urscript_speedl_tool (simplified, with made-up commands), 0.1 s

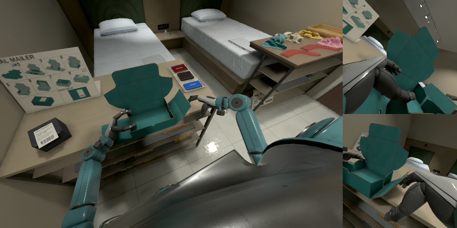R 111 474 376, -51 86 -6, -47 -22 86, 86, tips 15 -4 124, 21 98 125, 4 97 125. L -205 485 331, 90 3 43, 42 13 -90, 68, tips 22 -6 125, 21 -90 126, 7 -89 125. Base. Head -27 53. Camera 562, 0 80 60, 100 0 0

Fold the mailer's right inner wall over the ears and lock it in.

right: speedl(in_tool([0.009, 0.017, 0.000, -0.03, -0.07, -0.07]), a=5)
right: rq_move(26)
right: set_thumb([0.000, 0.000, 0.000])
right: set_index([0.000, 0.000, 0.000])
right: set_middle([0.000, 0.000, 0.000])
left: speedl(in_tool([0.000, 0.000, 0.000, 0.00, 0.00, 0.00]), a=5)
left: rq_move(65)
left: set_thumb([0.000, 0.000, 0.000])
left: set_index([0.000, 0.000, 0.000])
left: set_middle([0.000, 0.000, 0.000])
set_base([0.000, 0.000, 0.00])
set_head([0.00, 0.00])
